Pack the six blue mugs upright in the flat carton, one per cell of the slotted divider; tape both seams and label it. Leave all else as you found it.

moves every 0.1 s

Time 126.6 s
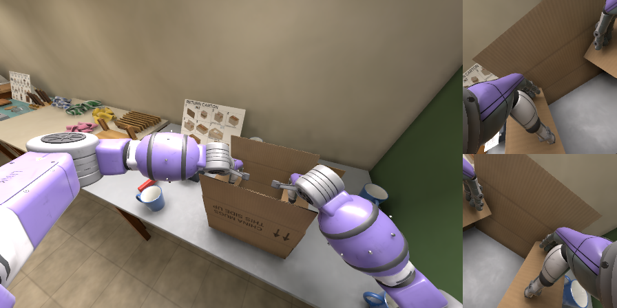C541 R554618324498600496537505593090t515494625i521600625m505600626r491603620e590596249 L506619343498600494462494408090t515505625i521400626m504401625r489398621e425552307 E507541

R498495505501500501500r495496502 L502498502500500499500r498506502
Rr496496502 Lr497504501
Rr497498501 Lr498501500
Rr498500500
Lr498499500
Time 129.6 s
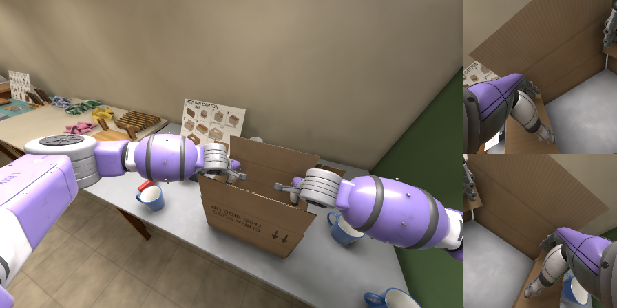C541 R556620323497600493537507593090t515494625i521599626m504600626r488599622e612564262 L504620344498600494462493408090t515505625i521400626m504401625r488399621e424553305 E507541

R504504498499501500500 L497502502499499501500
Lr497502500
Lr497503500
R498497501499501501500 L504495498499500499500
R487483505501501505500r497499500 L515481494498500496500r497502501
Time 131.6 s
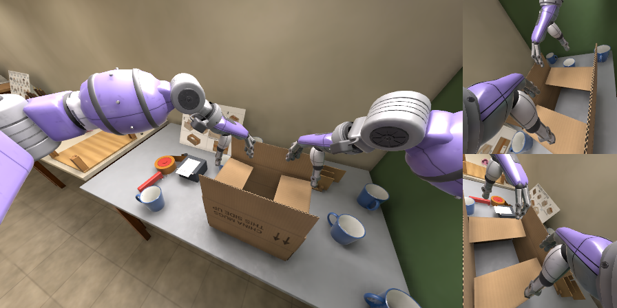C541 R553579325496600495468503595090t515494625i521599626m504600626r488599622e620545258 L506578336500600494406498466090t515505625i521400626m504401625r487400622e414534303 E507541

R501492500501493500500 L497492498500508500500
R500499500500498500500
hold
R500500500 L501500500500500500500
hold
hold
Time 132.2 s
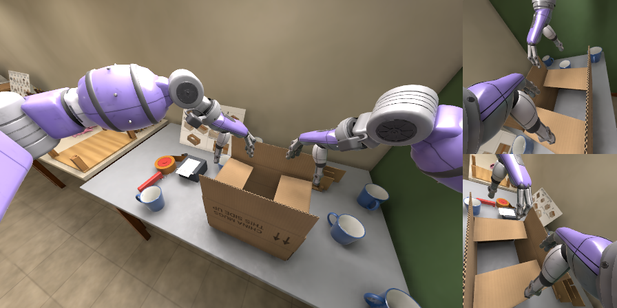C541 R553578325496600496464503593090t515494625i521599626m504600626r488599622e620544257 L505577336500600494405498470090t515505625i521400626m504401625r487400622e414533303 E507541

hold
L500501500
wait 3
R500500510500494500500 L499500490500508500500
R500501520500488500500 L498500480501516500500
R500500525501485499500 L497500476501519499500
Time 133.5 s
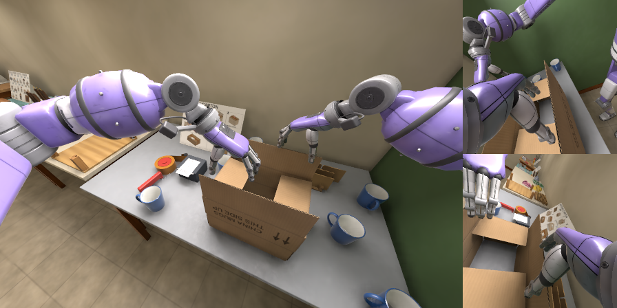C541 R553578343498600496431501572090t515494625i521599626m504600626r488599622e613546269 L504577317499600497402500520090t515505625i521400626m504401625r487400622e412537301 E507541

R500501524502486499500e486498519 L497501476501519499500e500500500
R500500524502485499500 L497500476500519499500
R501500524501485499500 L497500476500519500500
R501502523501486500500 L498502477501518500500
R500512519501488500500 L499511481500515499500
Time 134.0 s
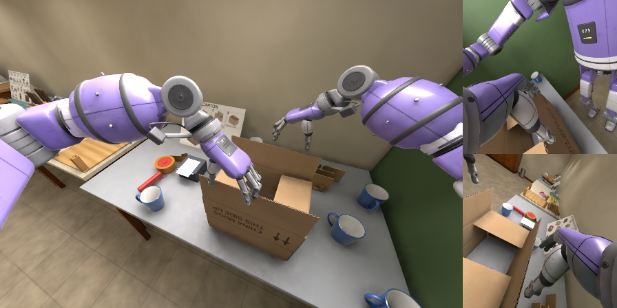C541 R553579356499600498414500551090t515494625i521599626m504600626r488599622e604545279 L502578305500600500415500552090t515505625i521400626m504401625r487400622e413538302 E507541

R500522513501492500500 L499522486500511500500
R498531503501496499500 L501530497500506500500
R496533493 L504532507
R492523480 L509523519
R488509471 L513510528e518502510
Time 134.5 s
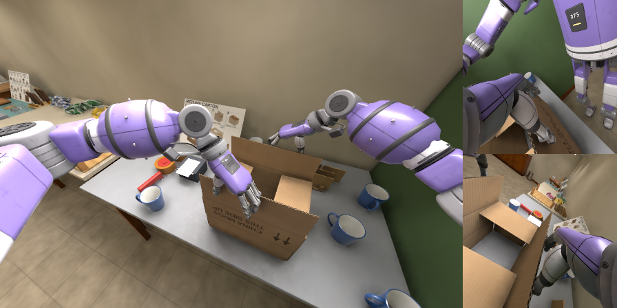C541 R551592353501600499411501546090t515494625i521599626m504600626r488599622e602552279 L505591308500600499419501559090t515505625i521400626m504401625r488400622e416545303 E507541

R486507467e517503481 L515507532
R486512469e514504483 L514512531r498500500
R486520470e511508485 L512519530r497500500
R487526473t505499500i503499500 L511524527
R490532478i504499500 L509530522t496501499
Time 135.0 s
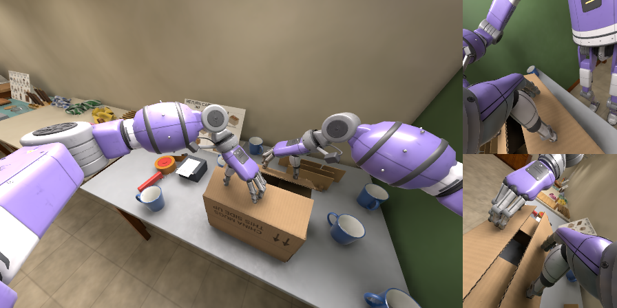C541 R545598340500600500412500547090t512495624i517600625m504600626r488599622e609555271 L511598321500600498419501559089t519504625i521400626m504401625r490398621e427548308 E507541

R493533483t506499500 L506532517t494502499r496502500
R496524490i505498501 L503522509t492502499r497502500
Rt504500500i504498501 L501509504t493502499r500501500
Rt499500500i501500500m502499500 Lr501500500
R500505498i499500500 Lm498501501
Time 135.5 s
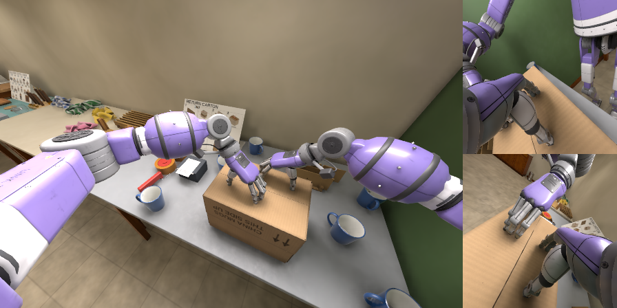C541 R543606336499600500412499547091t518494624i523598626m503600625r488599622e610559268 L513606325501600499419501559092t512507624i521400626m505400625r487401621e431552308 E507541

R500502499t497501500 L499500501t500500501
R500490499m503499501 L499489501m498502501
R500477500 L500476501t502499501m498502501
R501469501m501499501 L500468501t502499501e498481503
R500466501499500500500i501500500m499500500 L500465501500499500500t501493502i500503501m500501500
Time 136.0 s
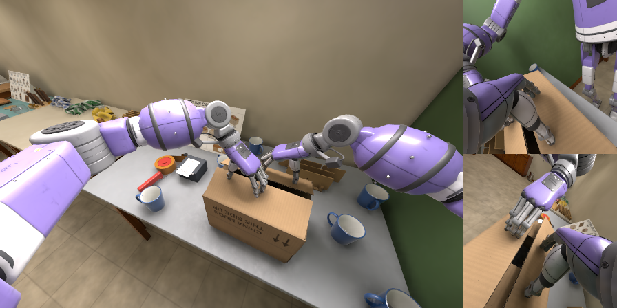C541 R543596335500600500412500547090t515495624i520599625m505599626r488599622e610556269 L512596325500600500419500558090t514506625i521400626m503401626r488400621e430548309 E507541

R500462500500503501500 L499461501500494499500t501487502i500506501m501503500
R500456500501505502500 L499455500499489497500t501482502i500509502m501504500
R501451501502507503500e506479500 L499451499499486496500t501486501i500507501
R500454500502507503500 L499455500499487496500t500512497i500494498m500497499
R500471500501504502500 L500472500500492497500e492485497
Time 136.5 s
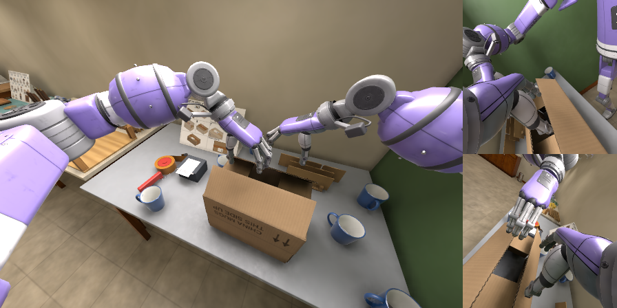C541 R543575335496600502416496555090t515495624i521599625m504599625r488599622e613546269 L512574326505600499410505543070t515491627i521408627m504404626r487400621e424538308 E507541

L500489500500497499500
Lt500505499m500499500
hold
R500500500
hold
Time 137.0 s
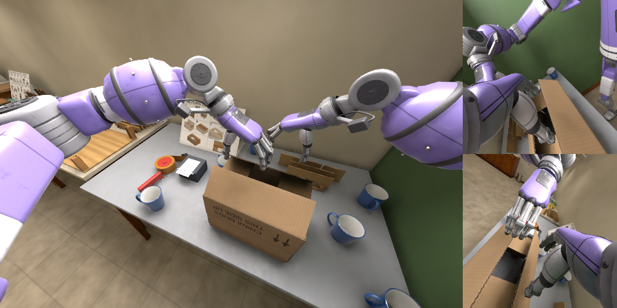C541 R543572336495600502417495555090t515495624i521599625m504599625r488599622e613545269 L512572326506600499409506540090t515505624i521400625m504401625r487400621e423536307 E507541

hold
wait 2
R503500502502506502500 L495500504500492498500
R506499503503512503500 L491499509499484495500
R506499503504514504500 L489499510499482494500
R506499504504514504500 L488500510500482494500
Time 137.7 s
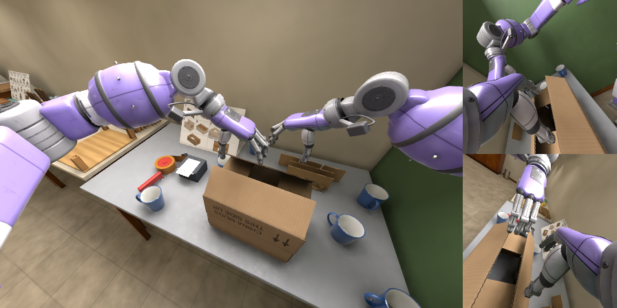C541 R545572337492599507426490566090t515495624i521599625m504599625r488599622e615546266 L509571329512599500403511523090t515505624i521400625m504401625r487400621e417537304 E507541

R509500506504514504500 L486500513500481495500
R511499507504514504500 L484499516499481495500
R511499507504514504500 L482500517499482494500
R511499508504513503500 L482500517500482494500
R512499508504513503500 L481499519500481494500e481498484
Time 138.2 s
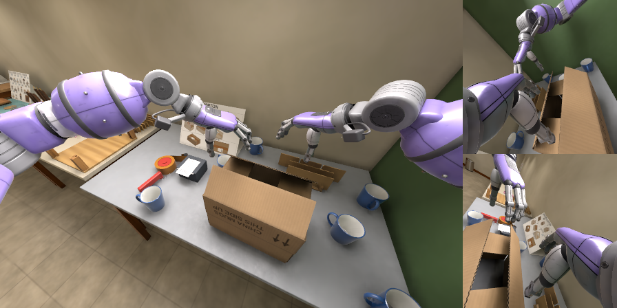C541 R550571341488598517446480582090t515495624i521599625m504599625r488599622e618547260 L501571337521598505403522489090t515505624i521400625m504401625r487400621e405539296 E507541

R512499508504514504500 L481499519500482494500e483496485
R512499508504514504500 L482500518499482495500
R512499508504514504500 L481500518499481495500
R511498508503514503500 L481499518500482495500
R511499508503514503500 L481499518500482494500
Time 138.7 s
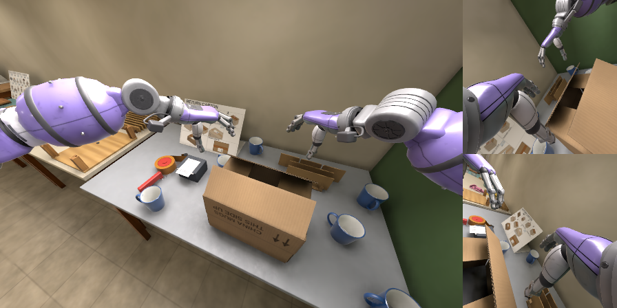C541 R556571345487596526471471591090t515495624i521599625m504599625r488599622e620548257 L491570347528595513415531457090t515505624i521400625m504401625r487400621e397538289 E507541

R511499508504514504500 L482499518500481494500
R512499508504514504500 L482499518500481495500
R512499508504513503500 L482500518500482495500
R511499508504513503500 L482500518499482494500
R511500508504514504500e499503501 L482500518499481494500
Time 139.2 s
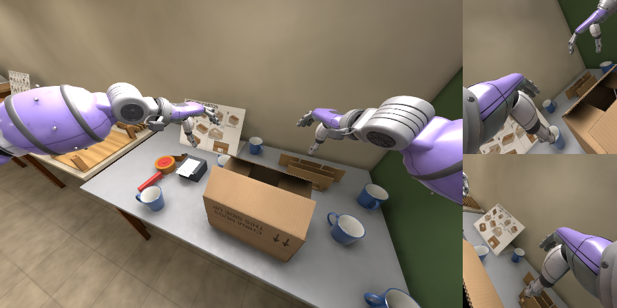C541 R563570350489592536497463593090t515495624i521599625m504599625r488599622e620551256 L482570358532592522439538431090t515505624i521400625m504401625r487400621e393538284 E507541

R511499508504514504500 L482499518500481495500
R511499508504514503500 L482499518500481495500
R510499507504513503500 L483499517500483495500
R507500505502508502500 L489499511500489497500
hold
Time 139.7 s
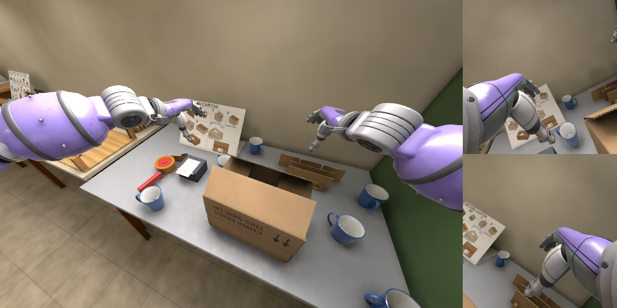C541 R568569354492589544520458589090t515495624i521599625m504599625r488599622e618553257 L473569366532589531465542416090t515505624i521400625m504401625r487400621e392540282 E507541

hold
L500501500500500500500
L500501500
L500500500 B501502501
B502505502
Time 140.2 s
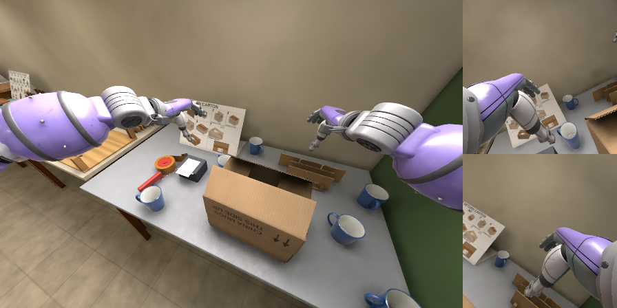C541 R568569354492589544520458589090t515495624i521599625m504599625r488599622e618553257 L473569367532589532466542416090t515505624i521400625m504401625r487400621e392540282 E507541

B504509503
B505513505
B506516507
B508519508
B510523509
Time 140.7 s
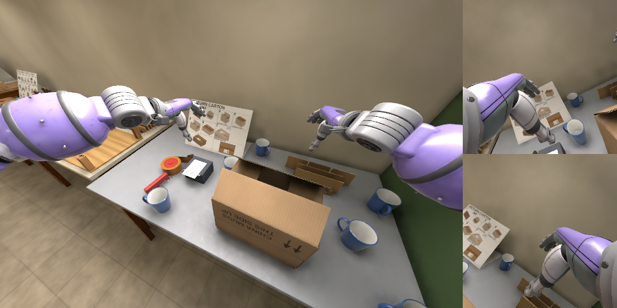C541 R568569354492589544520458589090t515495624i521599625m504599625r488599622e618553257 L473569367532589532466542416090t515505624i521400625m504401625r487400621e392540282 E507541

B511526510
R498500501 B511528511
B512532513
B513534514
B514536514
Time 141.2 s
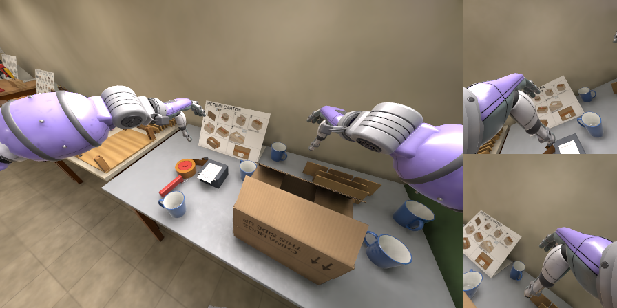C541 R568569354492589544520458589090t515495624i521599625m504599625r488599622e618553257 L473569367532589532466542416090t515505624i521400625m504401625r487400621e392540282 E507541

B515537515
B515538515
B515538516
B516539516
B516540516
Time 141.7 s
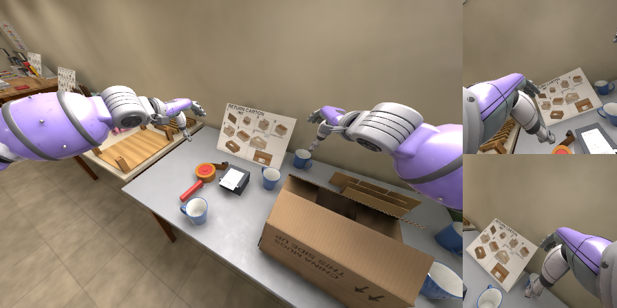C541 R568569354492589544520458589090t515495624i521599625m504599625r488599622e618553257 L473569367532589532466542416090t515505624i521400625m504401625r487400621e392540282 E507541

B516540516
B515539516
B515538515
B514536514
B514534514
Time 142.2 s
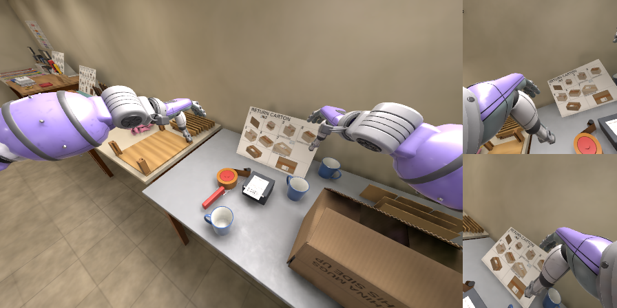C541 R568569354492589544520458589090t515495624i521599625m504599625r488599622e619553257 L473569366532589532466542416090t515505624i521400625m504401625r487400621e392540282 E508541

B513533514
B512530512
B512529511
B511526510
B509523510
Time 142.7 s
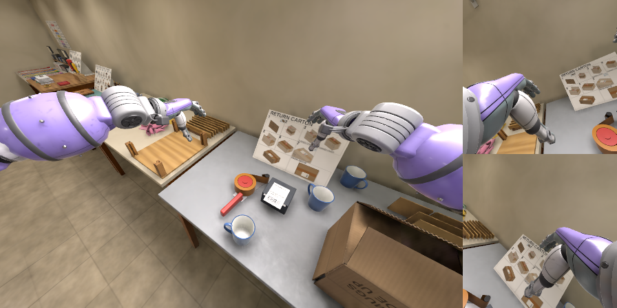C541 R568569354492589544520458589090t515495624i521599625m504599625r488599622e618553257 L473569366532589532466542416090t515505624i521400625m504401625r487400621e392540282 E507541

B508519508
B506516506
B505512505
B504509504
B502505502
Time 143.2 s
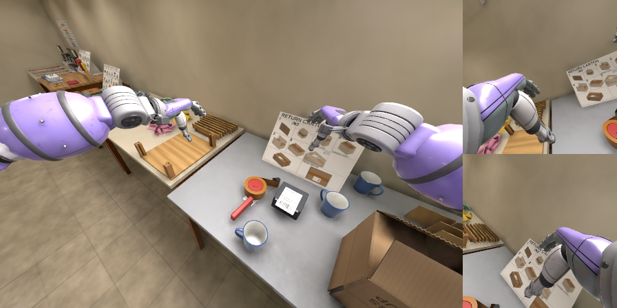C541 R568569354492589544520458589090t515495624i521599625m504599625r488599622e619553257 L473569366532589531466542416090t515505624i521400625m504401625r487400621e392540282 E508541

hold
hold
hold
Rt500497500i500504499m500501500r500501500
Rt500488497i500513495m500509497r500505498
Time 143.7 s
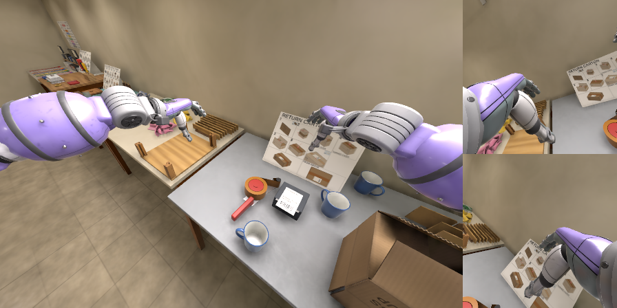C541 R568569354492589544520458589091t515494624i521600625m504599625r488600622e618553257 L473569366532589532466542416090t515505624i521400625m504401625r487400621e392540282 E507541

Rt500479491i500523488m500517493r500515494
Rt503476486i500522486m500526486r500520491
Rt502481486m500519489r500521488
Rt499489490i500509492m500512491
Rt497496495m500506495r500509493
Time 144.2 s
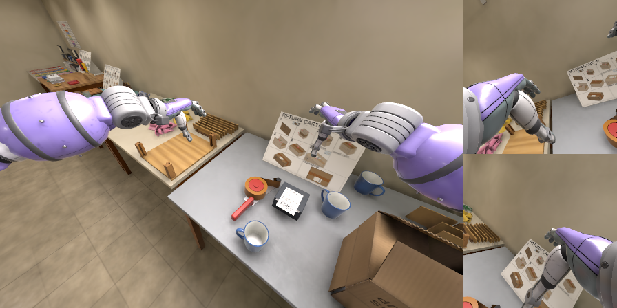C541 R568569354492589544520458589096t517465608i521627610m504627611r487625609e618553257 L473569366532589532466542416090t515505624i521400625m504401625r487400621e392540282 E507541

Rr500506495
R499501500t500501500i500499501m500498501r500499501
R493512502497495499500t501506506i500493506m500495504r500496504
R484527506493489497500t501504504i500491508m500495504
R479536508491485496500t500503504i500496504m500496504r500495504
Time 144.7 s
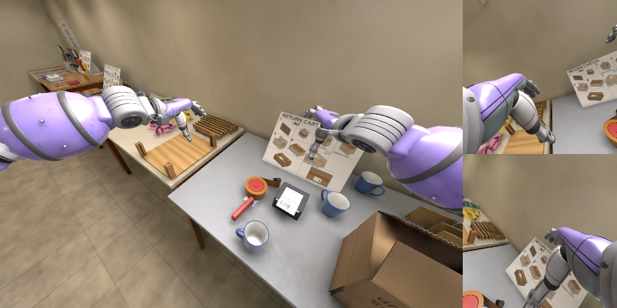C541 R565575355491592539512462592096t515468611i521623612m504625612r487625609e617555259 L473569367532589532466542416090t515505624i521400625m504401625r487400621e392540282 E507541

R477538508491485496500t500503502i500496503m500496504r500495503
R477537507492485496500t500503502m500496503
R477537507491485496500t500503502m500497502
R478536507492485497500t500503502r500500501
R476538507492485496500t500501501i500498502m500499501e484505519
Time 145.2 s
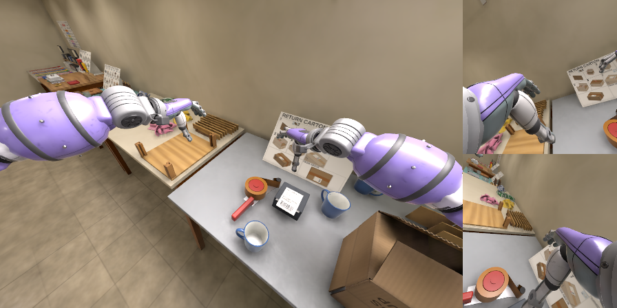C541 R552595358489597521483478596096t515473614i521620615m504620616r487621612e610559267 L473569366532589532466542416090t515505624i521400625m504401625r487400621e392540282 E507541

R475540507493486495500t500499499i499500500e480506520
R474542508493487495500t500501500e476509521
R473543508494488495500t500501500i500501499e473511521
R472545508494488495500
R473542508495487495500
